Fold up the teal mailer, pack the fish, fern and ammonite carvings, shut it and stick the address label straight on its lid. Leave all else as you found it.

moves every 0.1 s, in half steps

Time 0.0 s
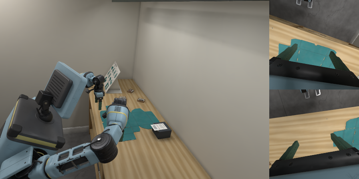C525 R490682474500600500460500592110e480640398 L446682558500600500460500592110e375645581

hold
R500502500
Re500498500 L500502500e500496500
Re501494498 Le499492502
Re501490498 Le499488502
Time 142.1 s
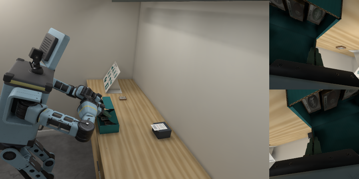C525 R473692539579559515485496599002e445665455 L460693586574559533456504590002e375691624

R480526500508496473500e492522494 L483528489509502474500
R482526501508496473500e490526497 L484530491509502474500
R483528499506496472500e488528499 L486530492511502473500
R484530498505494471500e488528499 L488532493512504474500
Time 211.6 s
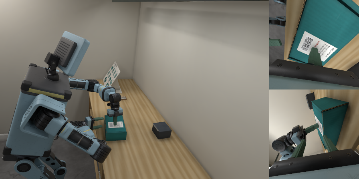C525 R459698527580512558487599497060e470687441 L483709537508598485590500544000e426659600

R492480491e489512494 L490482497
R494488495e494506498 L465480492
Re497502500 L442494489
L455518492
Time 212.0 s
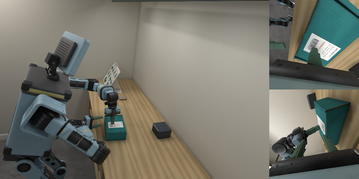C525 R458695526580512558487599498060e469689440 L477707535508598485590500544000e424659603

L484530497
R503500500 L500524500
Le500498500
hold
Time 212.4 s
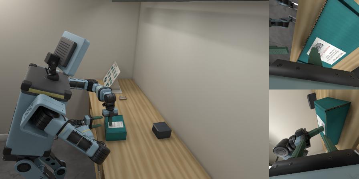C525 R458695526580512558487599498060e469689440 L474710535508598484590500544000e424660604

hold
L499474507500500500540
L493442518500500500540
L481430542500500500540
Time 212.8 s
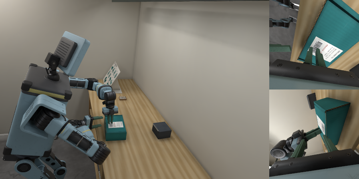C525 R458695526580512558487599498060e469689440 L474704536508598485590500544019e423657606

L468448564500500500540
L462460580500500500527
L461462585
L460462583e441476563
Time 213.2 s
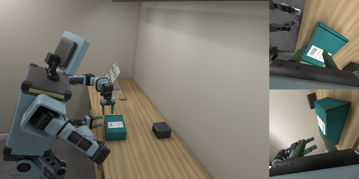C525 R458695526580512558487599498060e469689440 L466694552508598485590499544060e414653619

L463466576e443476554
L476480548
L492494516
hold
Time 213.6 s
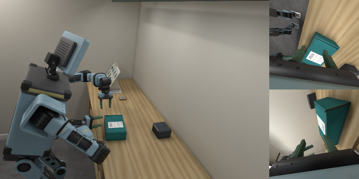C525 R458695526580512558487599498060e469689440 L461689563508598485590500544060e405650627

hold
hold
hold
R503468503506500489500e492512494
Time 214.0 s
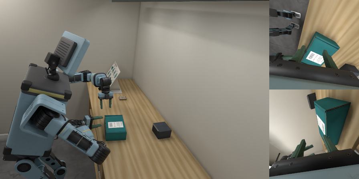C525 R458695526580512558487599498060e469689440 L461689563508599485590500544060e406649626

R507436501515500479500e486520486
R508424499519500474500e482522480
R507428501519500474500e483518483
R504456501511500483500e488512490
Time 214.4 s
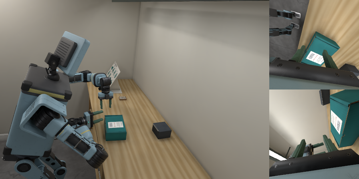C525 R460680526581492558503599510060e466693436 L461689563508599485590500544060e406650626

hold
R500500500501500498500
hold
hold
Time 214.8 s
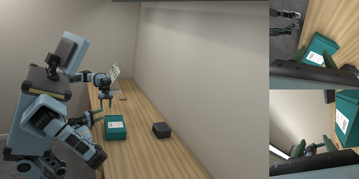C525 R460679527581488558506599512060e465693436 L461689563508599485590500544060e406650626

hold
hold
hold
hold
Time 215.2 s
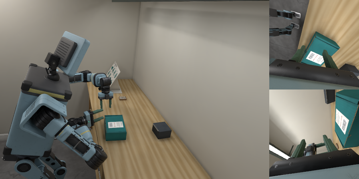C525 R460679527581488558506599512060e465693436 L461689563508599485590500544060e406650626

hold
hold
hold
hold
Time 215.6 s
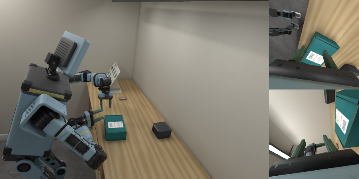C525 R460679527581488558506599512060e465693436 L461689563508599485590500544060e406650626

done
